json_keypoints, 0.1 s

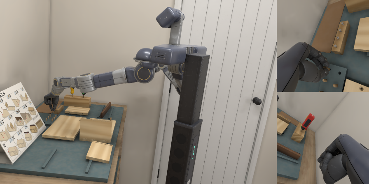R 442 -309 255, 40 14 -91, 85 31 42, 0, tips 21 44 80, 18 48 125, 6 44 75, -10 40 66, -22 39 60. L 718 225 82, 0 0 -100, -96 27 0, 0, tips 15 -39 125, 24 -54 125, 6 -51 125, -9 -41 64, -21 -39 57. Base. Camera -563 1378 678, 48 -84 -25, -85 -52 10
{"right": {"points": [394.9, -325.9, 364.3, 433.8, -312.1, 251.2, 450.8, -305.9, 259.6], "thumb": [21.1, 44.3, 80.2], "index": [17.6, 47.6, 124.5], "middle": [6.3, 43.7, 74.5], "ring": [-10.2, 39.8, 66.4], "little": [-22.4, 38.9, 59.8]}, "left": {"points": [717.6, 224.2, 202.0, 708.4, 227.2, 82.0, 727.6, 221.8, 82.1], "thumb": [15.0, -39.3, 124.5], "index": [24.3, -54.1, 125.5], "middle": [6.2, -51.4, 125.0], "ring": [-9.5, -40.8, 63.5], "little": [-21.1, -39.0, 57.3]}, "base": [0.0, 0.0, 0.000]}

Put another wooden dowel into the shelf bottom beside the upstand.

{"right": {"points": [394.9, -325.9, 364.4, 433.8, -312.1, 251.3, 450.8, -305.8, 259.7], "thumb": [21.6, 44.5, 80.8], "index": [16.9, 48.2, 124.5], "middle": [6.4, 43.7, 74.4], "ring": [-10.1, 39.8, 66.3], "little": [-22.3, 38.2, 60.6]}, "left": {"points": [688.1, 205.0, 210.2, 678.7, 208.6, 90.2, 698.2, 202.1, 90.2], "thumb": [15.0, -42.1, 123.8], "index": [23.7, -52.6, 124.8], "middle": [6.2, -50.4, 124.5], "ring": [-9.5, -41.0, 63.4], "little": [-20.9, -39.0, 57.3]}}
